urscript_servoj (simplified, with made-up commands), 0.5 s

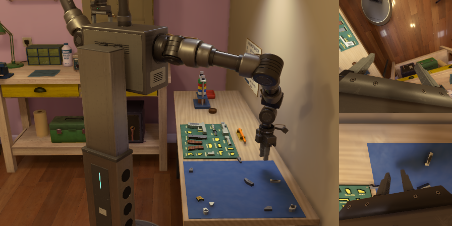R joints 57 83 -102 96 -45 -8 -37, 292 -601 67, 0 0 -100, -68 -73 0, 28. L joints -4 139 22 117 -74 49 135, 366 429 578, 0 0 -100, 0 100 0, 110. Torso joints 867. Base. Camera -1204 -1049 863, 78 51 -36, 54 -84 0
right: servoj([0.9963, 1.4512, -1.7852, 1.6740, -0.7922, -0.1377, -0.6459])
right: rq_move(189)
left: servoj([-0.0681, 2.4256, 0.3797, 2.0341, -1.2991, 0.8511, 2.3602])
left: rq_move(0)
set_torso([0.867])
set_base([0.000, 0.000, 0.0000])

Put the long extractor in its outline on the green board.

right: servoj([0.8369, 1.5367, -1.8589, 1.5024, -0.5468, 0.0201, -0.5088])
left: servoj([-0.0703, 2.4264, 0.3796, 2.0323, -1.2986, 0.8505, 2.3595])
set_base([0.000, 0.000, -0.0002])
